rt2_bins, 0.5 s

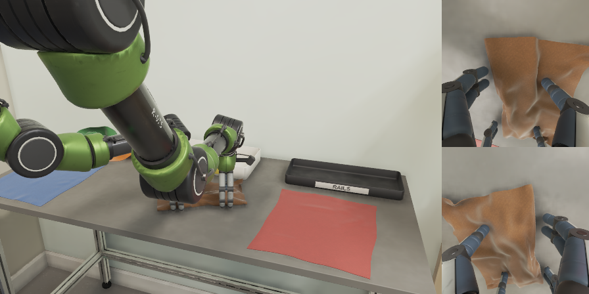R 715 -176 21, -4 -1 -100, -94 -33 4, 89, tips 0 -54 146, 12 52 146, -12 52 146. L 656 -49 21, -4 -2 -100, 94 33 -5, 88, tips 0 54 146, 12 -52 146, -12 -52 146. Base. Camera -219 -480 566, 88 30 -37, 32 -95 0

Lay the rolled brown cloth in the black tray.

0 128 128 128 128 128 128 95 128 132 128 128 125 128 128 126 128 128 128 128 128 128 128 92 128 126 128 128 130 128 128 131 128 128 128 128
